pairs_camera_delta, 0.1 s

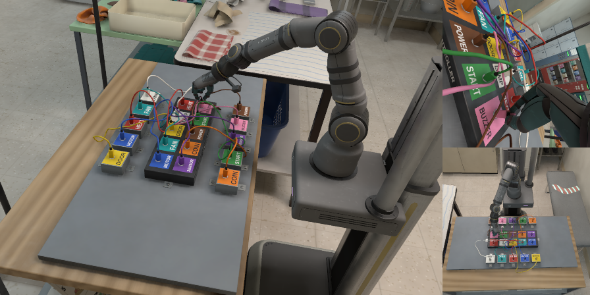R -69 -173 1284, -13 50 86, -99 2 -16, 3, tips 13 28 104, 13 50 106, 6 36 62. Base. Camera 780, 9 -77 -63

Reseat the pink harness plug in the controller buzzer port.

position x=+0 y=+0 z=+1 rotation rx=+0.0 ry=+0.1 rz=+0.0 grip=-3 thumb thumb_x=+0 thumb_y=+4 thumb_z=+0 index index_x=+1 index_y=-7 index_z=-1 middle middle_x=+0 middle_y=+0 middle_z=+0 | base forward=+0 left=+0 turn_left=+0.0
